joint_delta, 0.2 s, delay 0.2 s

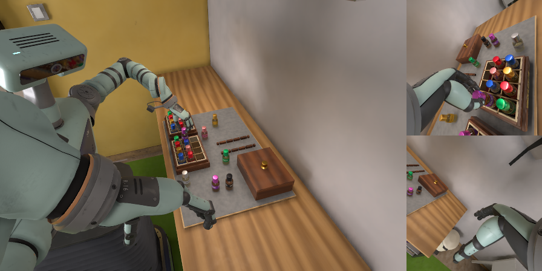R joints -36 101 101 108 150 -127 73, 336 -408 419, 0 0 -100, 100 0 0, 81, tips 13 -10 103, 18 89 104, 3 90 105. L joints 67 81 -52 135 89 -70 58, 436 172 124, -2 1 -100, -80 61 2, 17, tips 12 -24 104, 18 -53 105, 4 -53 105. Torso joints 184. Base. Camera 361 -557 685, 16 75 -64, 96 -27 -7

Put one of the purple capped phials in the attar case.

L453480484496426523501496t500498499i500501500m500501500 B500500500
